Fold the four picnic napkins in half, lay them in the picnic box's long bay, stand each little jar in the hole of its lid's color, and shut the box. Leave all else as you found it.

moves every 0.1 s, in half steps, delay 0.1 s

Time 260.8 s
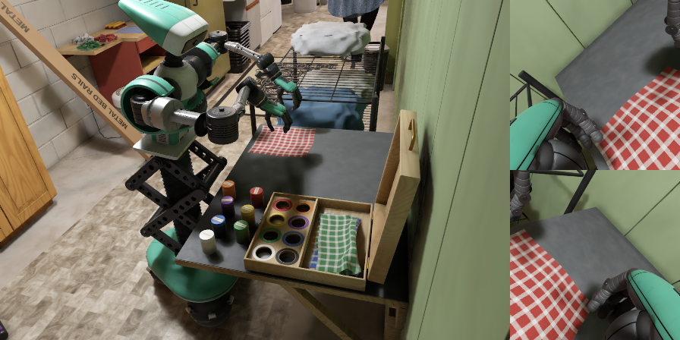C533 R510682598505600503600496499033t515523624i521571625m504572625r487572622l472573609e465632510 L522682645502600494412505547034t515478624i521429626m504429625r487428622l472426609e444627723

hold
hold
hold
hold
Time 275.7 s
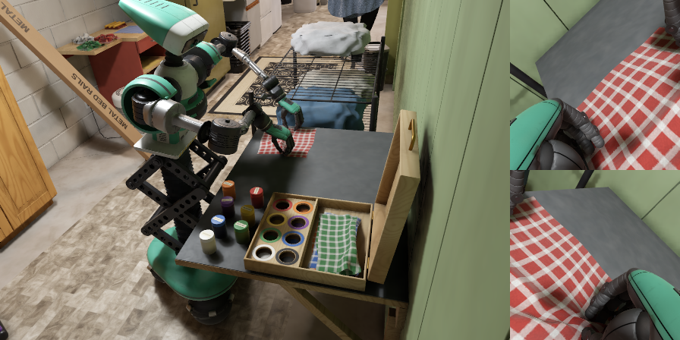C533 R513708598505600503600495497010t516537623i521562625m504561625r488558622l472559610e465644515 L525708645502600495413504550028t515479624i521436625m504436625r487438622l472436609e454630723

Rt500497501 Lt500498500i501500500m500501500r500498500l500498500
Lt500493499i500502500m500502500r500502500l500502500
Lt500501501i500497501m500499500r500498500l500497500
Rr500499500 Lt500496500i500501500m500501500r500504500l500504500
Lt500498500i500497500m500497500r500496500l500496500
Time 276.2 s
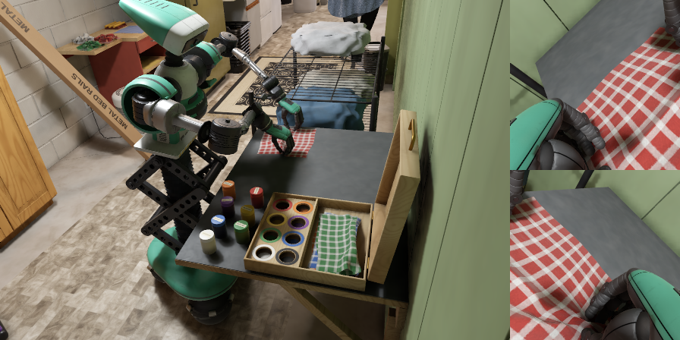C533 R513708598505600503600495497010t516536623i521562625m504561625r488557622l472559610e465644515 L525708645502600495413505550019t515473624i521438625m504438625r487439622l472437609e454630723

Lt500499500i500500501m500500501r500498500l500498500
Lt500498500i500498500m500498500r500496500l501496500
Rl500499500 Li500499500
Rt499497501 L500502500t499497501l500499500
Lt499496500
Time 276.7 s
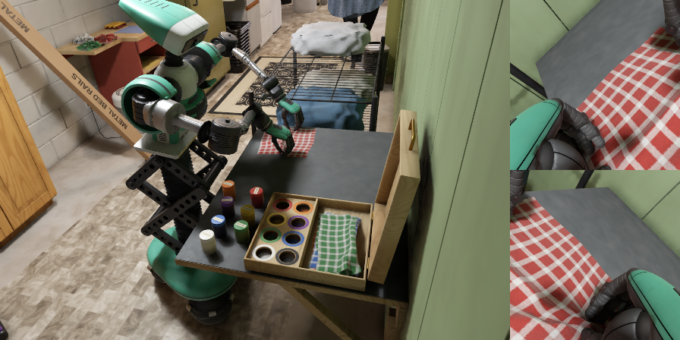C533 R513708598505600503600495497010t516536623i521562625m504561625r488557622l472559610e465644515 L525708645502600495413505550021t515472624i521436625m504436625r487436622l473434609e454630723

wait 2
L502502501501500502500t500496499
hold
L502502499
Lt500496500
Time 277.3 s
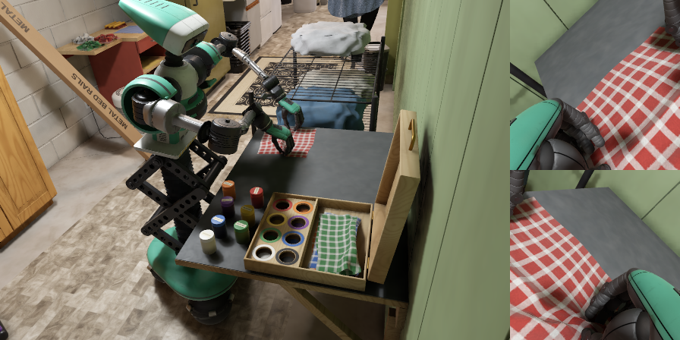C533 R513708598505600503600495497010t515536623i521562625m504561625r488557622l472558609e465644515 L525708645501600495413503550019t515470625i521436625m504436625r487436622l472434609e454630723

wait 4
Rt500501500i500498500m500499500 Lt501497499
R500504500501500502500t500505498i500496499m500498499
hold
R500502500501500502500i500497499m500497499
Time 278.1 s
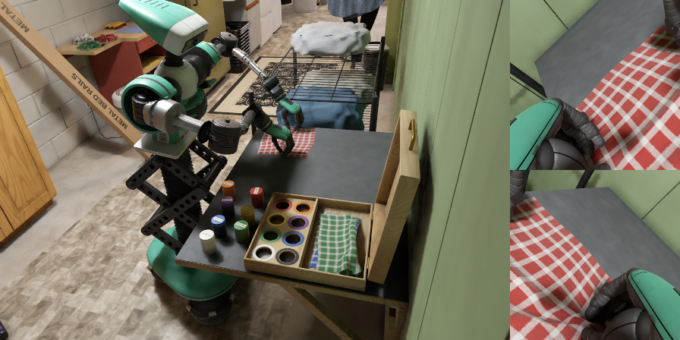C533 R513708598504600503600496497008t515537623i521560625m504561625r488557622l472558609e465644515 L525708645501600495413504550018t515469625i521436625m504436625r487436622l472434609e454630723

R500502500501500502500 Lt501498499
R500502500501500504500
Rt500501500
hold
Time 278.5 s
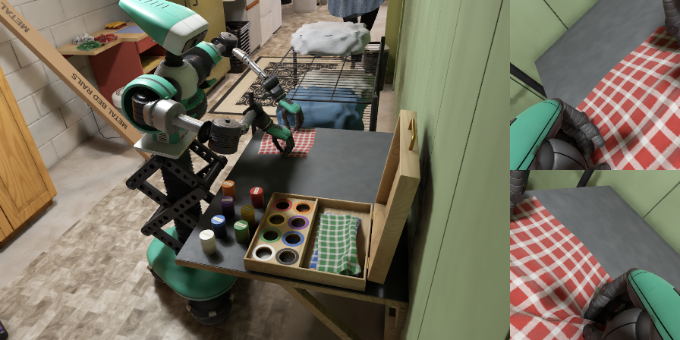C533 R514708598503600503600497497003t516540622i521558624m504560624r488556622l472558609e465644515 L525708645501600495413504550018t515469624i521436625m504436625r487436622l472434609e454630723

R498502501501500502500 Lt500498499
hold
hold
hold
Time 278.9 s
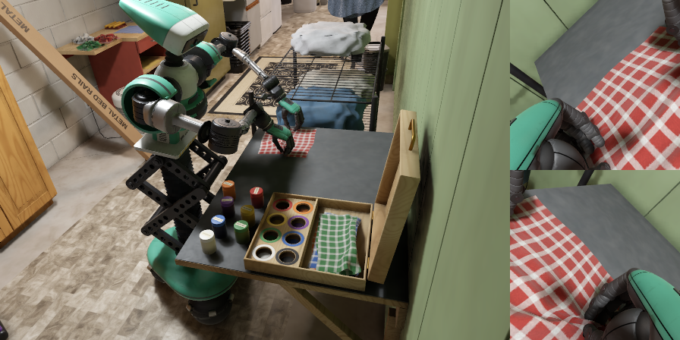C533 R514708598502600503600498497003t516541622i521558624m504560624r488556622l472558609e465644515 L525708645501600495413504550017t515469623i521436625m504436625r487436622l472434609e454630723

Rt500502500 Li500501500r500505500l500505500
R498500501 Lt500495499i500504499m500502500
R498498501i500499500r500499500l500499500 Lt501492498i500505498m500502499
R500494500t500502499i500498500 Li500504499r500502500l500502500
R500492500m501498500 Lt500497500
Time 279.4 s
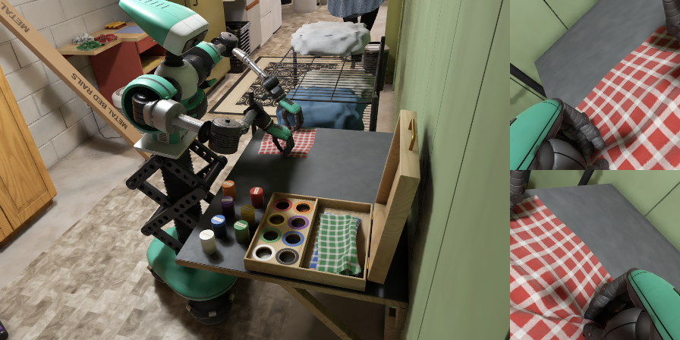C533 R513708598501600503600499497001t516542622i521558624m504559624r488556622l472558609e465644515 L525708645501600495413504550009t516464622i521441624m504438624r487441622l472438609e454630723

R500492500t500502499r500499500l500499500 Ll500501500
R500492500 Lt500501501i500499501m500500501r500501500l500501500
R500490500i499498500 Lt499508502i500495501m500498501r500495500l500495500
R500488500 Lt499510502
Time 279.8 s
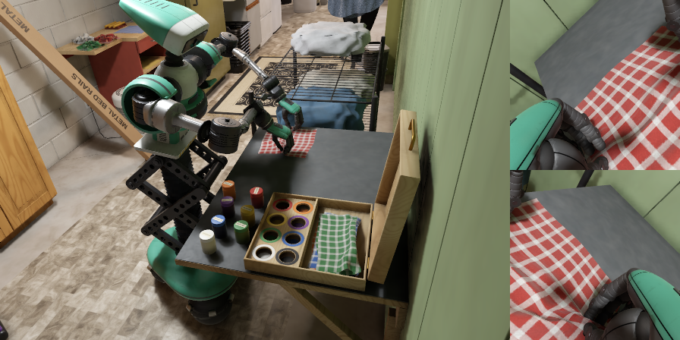C533 R513706598502600504600499497000t516542622i521557624m505558625r488555622l472557609e465643515 L525708645501600495413504550008t516463623i521441625m504438625r487442622l472440609e454630723

R499484502r500499500 Lt499507501
R499482502t500503500m500499500l500499500 Lt500505501
R499482504i500498499
R499482502i500497499
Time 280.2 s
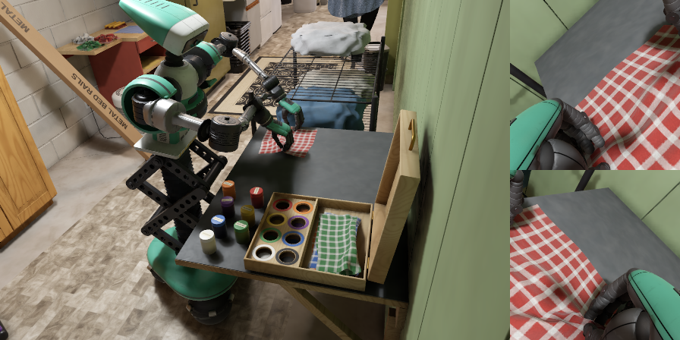C533 R513703598502600504600499497000t516542622i520557625m505557625r488554622l472556609e465641515 L525708645501600495413504550017t515469624i521437625m504436625r487436622l472434609e454630723

R497482503t500504499m500498499r500499500l500499500 Lt500503501
R499486502i500496499 L498496501t500504501
R501490502m500497499r500499500 L498492501
Rr500499500 L500486500
